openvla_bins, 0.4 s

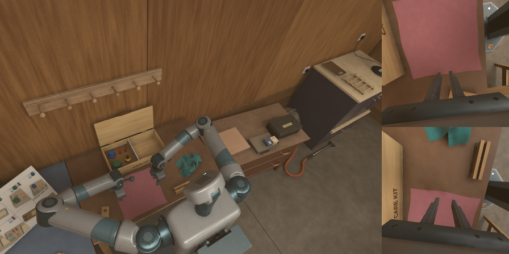R -224 350 1580, -14 62 77, 50 72 -48, 40. L -435 428 1480, -14 61 78, 49 72 -48, 25. Base. Camera 1537, 14 -62 -77

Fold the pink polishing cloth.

129 128 129 128 128 128 79 129 127 129 128 128 128 49 128 128 128
